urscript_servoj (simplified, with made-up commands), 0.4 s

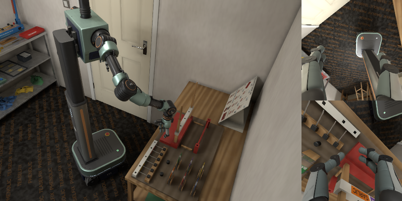R joints -29 68 79 75 -61 -86, 275 -615 135, -6 2 -100, 27 96 0, 34, tips 0 -26 145, 12 25 146, -12 25 147. L joints -32 4 135 1 -103 89, 242 255 186, 0 4 -100, -5 -100 -4, 126, tips 0 75 145, 12 -74 147, -12 -74 147. Torso joints 916. Base. Camera -400 -1399 1329, 43 61 -66, 84 -54 5
right: servoj([-0.5057, 1.1877, 1.3793, 1.3021, -1.0618, -1.5078])
right: rq_move(186)
right: set_thumb([0.000, -0.026, 0.145])
right: set_index([0.012, 0.025, 0.146])
right: set_middle([-0.012, 0.025, 0.147])
left: servoj([-0.5520, 0.0660, 2.3511, 0.0131, -1.7992, 1.5602])
left: rq_move(0)
left: set_thumb([0.000, 0.075, 0.145])
left: set_index([0.012, -0.074, 0.147])
left: set_middle([-0.012, -0.074, 0.147])
set_torso([0.916])
set_base([0.000, 0.000, 0.0000])

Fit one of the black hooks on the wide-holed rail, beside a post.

right: servoj([-0.4974, 1.1549, 1.2399, 1.3589, -0.9890, -2.1479])
right: set_middle([-0.012, 0.025, 0.146])
left: servoj([-0.5519, 0.0676, 2.3508, 0.0145, -1.7989, 1.5614])
set_base([0.000, 0.000, 0.0002])
